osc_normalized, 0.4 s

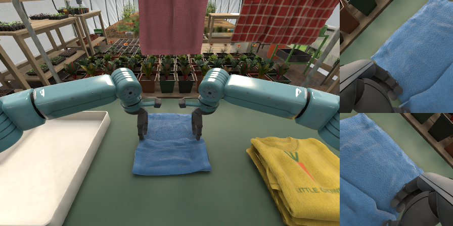R 571 -102 39, -38 0 -92, 92 0 -38, 27, tips 15 26 124, 21 68 125, 4 68 125. L 572 103 39, -38 0 -92, -92 0 38, 26, tips 15 -26 124, 21 -69 126, 4 -66 125. Base. Head 0 40. Camera 207 0 449, 77 0 -64, 0 -100 0

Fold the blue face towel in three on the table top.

[0.313, 0.003, 0.127, 0.000, -0.305, 0.002, 0.45, -0.001, 0.011, -0.002, 0.000, -0.007, 0.001, -0.001, -0.012, 0.000, 0.309, -0.019, 0.129, 0.001, -0.292, 0.005, 0.45, 0.000, -0.007, 0.003, -0.002, 0.011, 0.001, 0.000, 0.000, 0.000, 0.000, 0.000, 0.000, 0.000, 0.000]
